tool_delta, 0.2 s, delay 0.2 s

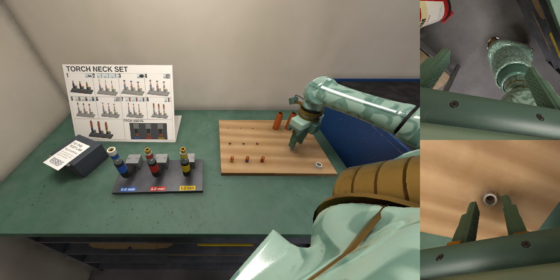R 326 456 461, 1 100 -1, 86 0 50, 34. L -409 213 -47, 0 100 0, 77 0 64, 110. Base. Head -40 44. Camera 511, 0 69 72, 100 0 0

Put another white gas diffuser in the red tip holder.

R501500503500500500500 L500500500 B500500500
